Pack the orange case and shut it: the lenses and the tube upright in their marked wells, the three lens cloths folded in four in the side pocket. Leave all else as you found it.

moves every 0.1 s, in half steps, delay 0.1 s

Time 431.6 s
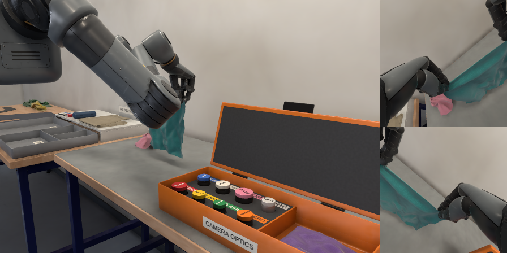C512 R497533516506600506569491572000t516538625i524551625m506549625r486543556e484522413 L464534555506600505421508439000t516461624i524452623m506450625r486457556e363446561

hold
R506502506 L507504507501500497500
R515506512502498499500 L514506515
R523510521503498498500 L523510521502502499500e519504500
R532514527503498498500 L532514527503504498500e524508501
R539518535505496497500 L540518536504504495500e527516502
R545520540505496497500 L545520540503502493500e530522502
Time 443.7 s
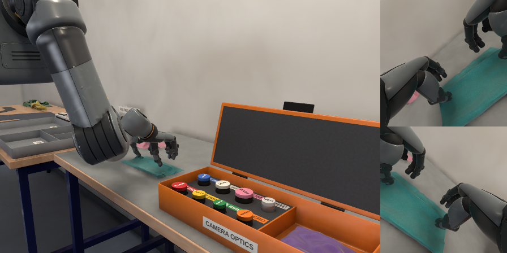C512 R482588511516597517565476572041t517518624i526575625m506575625r487540567e458538396 L457589539520597514421524443040t517482623i526425624m506425624r487460566e370494559

R500518500 L499516498
R500518500 L499514498
R500514500 L500512500
R500510500 L500510500
R500508500 L500506500
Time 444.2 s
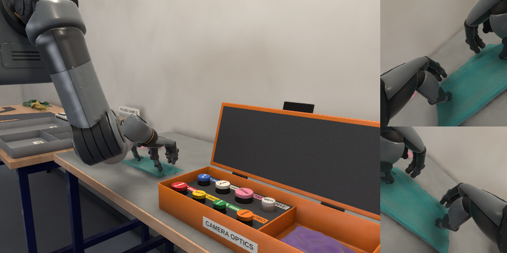C512 R482592511516597517565476572041t517518624i526575625m506575625r487540567e457538396 L457593539520597514421524443040t517482623i526425624m506425624r487460566e370496558

hold
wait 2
R500502500 L500502500
hold
hold
Rt500501500
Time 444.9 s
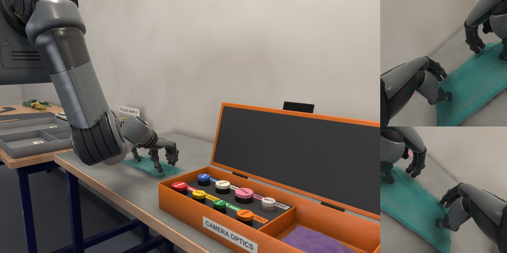C512 R482593511516597517565476572040t517518624i526575625m506575625r487540567e457538396 L457594539520597514421524443040t517482623i526425624m506425624r487460566e370497557

hold
hold
L500502500
hold
L500502500
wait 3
Rt501500500
L500502500
hold
hold
R497502499 L499502498
R496502498 L496502498
R494502494 L494502494
